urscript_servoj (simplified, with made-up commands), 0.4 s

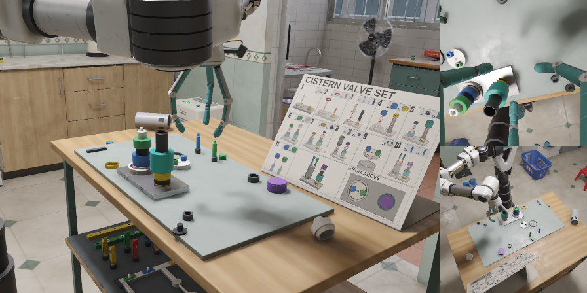R joints 77 78 -67 114 -87 94 0, 420 -324 980, 3 9 -100, -81 -58 -8, 74, tips 0 -44 200, 38 22 200, -38 22 199. Torso joints 346. Base. Camera -204 -1025 1240, 66 68 -31, 72 -69 3
servoj([1.3477, 1.3696, -1.1772, 1.9857, -1.5142, 1.6338, -0.0070])
rq_move(146)
set_thumb([0.000, -0.044, 0.200])
set_index([0.038, 0.022, 0.200])
set_middle([-0.038, 0.022, 0.199])
set_torso([0.346])
set_base([0.000, 0.000, 0.0000])

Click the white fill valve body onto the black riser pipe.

servoj([1.2625, 1.5262, -1.1709, 1.6913, -1.4429, 1.5309, -0.2395])
set_thumb([0.000, -0.043, 0.200])
